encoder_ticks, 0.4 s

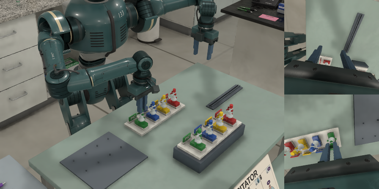R joints 80 23 -80 102 -98 97 66, 423 -45 99, 0 0 -100, 20 -98 0, 12. L joints 125 81 -111 124 -78 98 -36, 340 344 187, 0 -1 -100, 98 19 0, 60. Torso joints 421. Base. Camera 1382 -754 946, -67 50 -55, 59 81 1
2961,2311,1135,3209,936,3156,2802,12,3474,2973,780,3461,1161,3159,1635,60,421,0,0,2048

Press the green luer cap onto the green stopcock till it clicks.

2958,2311,1133,3208,933,3153,2801,24,3473,2973,779,3461,1161,3159,1635,60,421,0,0,2048
